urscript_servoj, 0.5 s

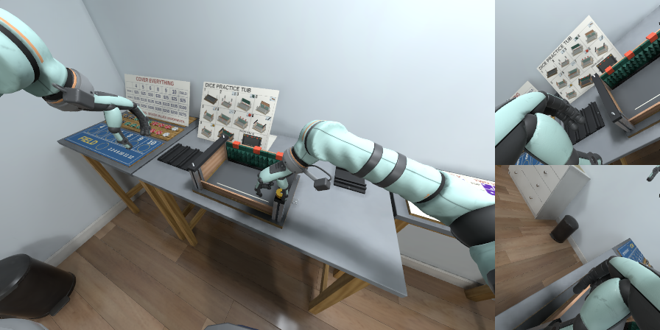R joints 81 38 -54 99 118 -82 2, 457 26 148, 0 0 -100, -7 100 0, 38, tips 19 0 104, 12 64 105, 5 36 62. L joints 53 103 -9 122 125 -100 75, 429 331 323, 0 0 -100, -100 0 0, 40, tips 13 -13 105, 20 -65 106, 6 -66 106. Torso joints 208. Base. Camera 168 17 517, 72 17 -67, 20 -98 -3
servoj([1.4082, 0.6710, -0.9458, 1.7263, 2.0528, -1.4338, 0.0365]) # right
rq_move(136) # right
set_thumb([0.019, 0.000, 0.104]) # right
set_index([0.012, 0.064, 0.105]) # right
set_middle([0.005, 0.036, 0.062]) # right
servoj([0.9329, 1.7925, -0.1577, 2.1257, 2.1824, -1.7412, 1.3104]) # left
rq_move(127) # left
set_thumb([0.013, -0.013, 0.105]) # left
set_index([0.020, -0.065, 0.106]) # left
set_middle([0.006, -0.066, 0.106]) # left
set_torso([0.208])
set_base([0.000, 0.000, 0.0000])

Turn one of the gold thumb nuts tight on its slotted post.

servoj([1.4121, 0.6457, -0.9234, 1.6057, 2.1367, -1.4940, -0.1183]) # right
rq_move(203) # right
set_thumb([0.012, 0.022, 0.104]) # right
servoj([0.9529, 1.7796, -0.1712, 2.1265, 2.1820, -1.7581, 1.3225]) # left
set_base([0.000, 0.000, 0.0004])
